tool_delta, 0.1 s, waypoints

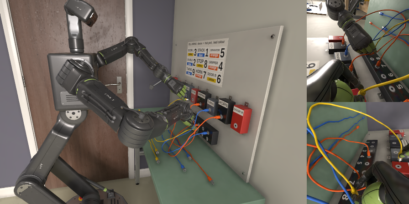R 224 386 823, 68 71 16, -23 0 97, 2, tips 13 34 124, 16 57 126, 7 45 63, -11 43 56, -22 42 51. L 189 268 968, 69 71 17, -24 -1 97, 4, tips 9 -29 125, 17 -50 125, 7 -45 63, -10 -43 55, -22 -42 51. Base. Camera 497, 1 29 96, 100 -2 0

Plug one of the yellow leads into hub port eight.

R500499505500500500498t502508498i501493498m500500500r501499500l500500500 L497499505500500500496t507481495i502515493m500501501r500501500l501500501 B500500500
